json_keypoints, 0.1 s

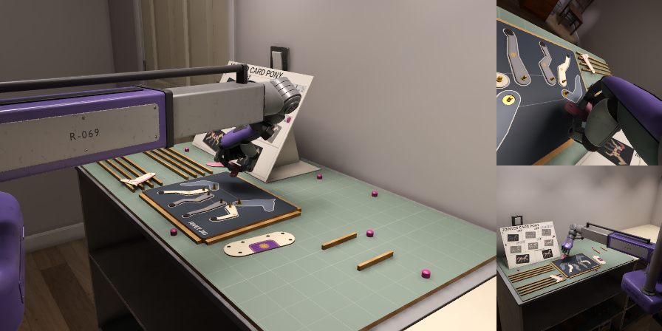R 621 358 62, 11 17 -98, -78 63 2, 0, tips 18 33 105, 19 61 105, 7 32 73, -8 29 66, -17 31 59. Base. Camera 206 -639 452, 39 86 -33, 91 -41 0
{"arm": {"points": [608.3, 338.5, 179.3, 629.0, 352.2, 61.5, 613.5, 364.8, 61.9], "thumb": [17.7, 33.2, 104.7], "index": [18.7, 60.7, 104.8], "middle": [6.7, 32.3, 72.9], "ring": [-7.8, 29.4, 66.4], "little": [-17.2, 31.1, 58.7]}, "base": [0.0, 0.0, 0.000]}

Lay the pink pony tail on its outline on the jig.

{"arm": {"points": [580.4, 354.9, 169.3, 598.5, 376.8, 52.3, 580.4, 385.4, 52.8], "thumb": [17.5, 36.2, 102.5], "index": [19.5, 55.9, 102.2], "middle": [6.6, 32.1, 73.5], "ring": [-8.0, 29.6, 65.3], "little": [-16.6, 31.2, 59.4]}}
